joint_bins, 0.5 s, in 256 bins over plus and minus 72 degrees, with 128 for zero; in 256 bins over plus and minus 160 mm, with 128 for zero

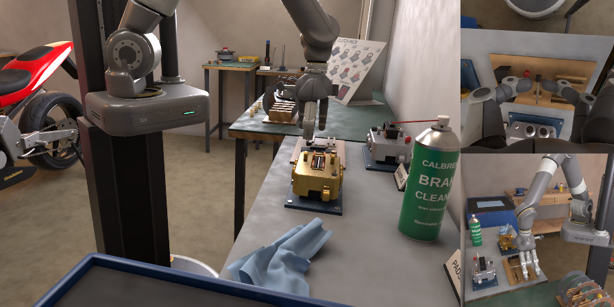R joints -54 26 8 116 -27 49 -68, 312 392 43, 7 -9 -99, -61 79 -12, 15, tips 0 -20 158, 30 124 157, 0 18 160, -30 125 157. Torso joints 735. Base. Camera 951 -346 357, -75 55 -36, 59 81 1

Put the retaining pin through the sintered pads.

128 132 128 128 128 123 131 26 128 128 128 128 128 128 128 128 128 128 128 128 128 128 128 128
